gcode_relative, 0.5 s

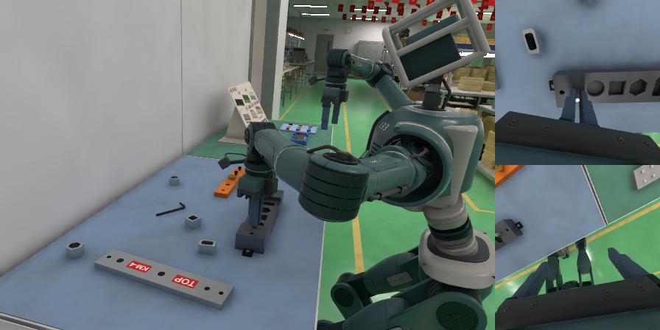R 319 -150 227, 0 0 -100, 0 -100 0, 110. L 342 325 64, 1 1 -100, 0 -100 -1, 9. Base. Camera 13 987 458, 45 -83 -33, -87 -49 5

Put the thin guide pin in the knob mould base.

T2 G91 G1 X1.0 Y0.3 Z-4.7 A0.2 B-0.3 C0.0 S0.0
